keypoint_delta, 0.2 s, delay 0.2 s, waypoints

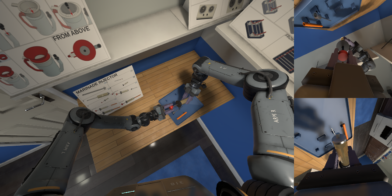R 282 725 259, -25 81 -54, 45 -40 -80, 32. L 168 706 205, 88 19 44, -26 -57 78, 30. Base. Head -9 69. Camera 873, 0 93 36, 100 0 0

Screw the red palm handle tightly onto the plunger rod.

R494501497508484472480510524 L494497496489477530511519470 B500500500 E500500
